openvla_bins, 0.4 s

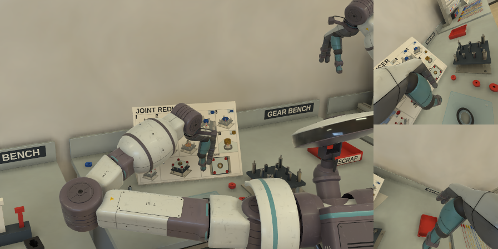R 540 -228 1834, -2 92 40, -14 -40 91, 119, tips 21 -13 152, 30 130 154, 6 130 155. L 70 138 1769, 3 90 43, -41 40 -82, 12, tips 21 -35 153, 23 -81 155, 9 -54 92. Base. Camera 959, 2 -92 -39

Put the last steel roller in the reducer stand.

128 128 128 128 128 128 255 128 128 128 128 128 128 128 128 128 40 130 127 129 41 93 26 128 128 128 128 128 128 128 128 128 128 128 128
